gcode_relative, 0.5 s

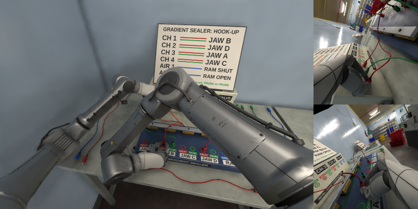R 455 -27 61, 83 -33 -46, -35 -94 4, 0, tips 17 39 133, 18 62 135, 7 49 68, -11 47 60. L 731 15 103, 51 -24 -82, 17 97 -17, 0, tips 17 -39 133, 18 -62 135, 7 -49 67, -11 -47 60. Base. Head 0 41. Camera 133 3 584, 75 0 -66, 0 -100 0

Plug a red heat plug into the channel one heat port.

T1 G91 G1 X-0.8 Y0.1 Z6.9 A0.0 B0.0 C0.0 S0.0
T2 G91 G1 X-6.9 Y0.5 Z0.7 A0.0 B0.0 C0.0 S0.0
T2 M100 (thumb) 0.0 2.3 1.8
T2 M100 (index) -0.2 -2.1 1.4
M100 (base) 0.4 -0.1 0.0
